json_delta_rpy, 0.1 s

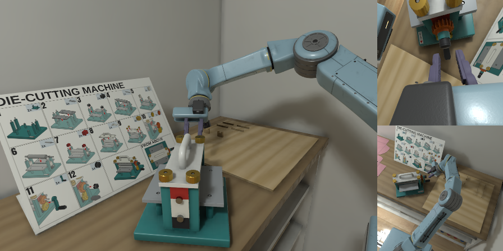R 594 96 112, -40 59 -70, 82 57 0, 28. Base. Camera 228 539 336, 64 -70 -32, -75 -66 -3

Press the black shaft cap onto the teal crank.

{"arm": {"position": {"x": 6.0, "y": -10.0, "z": 13.3}}}
